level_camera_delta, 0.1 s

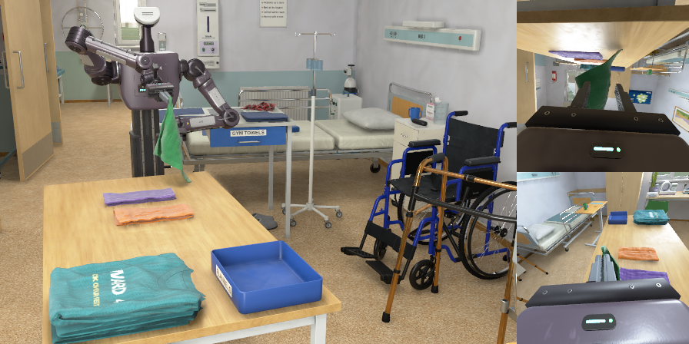R -366 341 2319, 51 31 -80, -84 0 -54, 3. L -373 566 2467, 13 31 -94, 99 0 14, 46. Base. Camera 1530, 0 27 96, 100 0 0

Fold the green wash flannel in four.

R500500500500500500497 B500500500
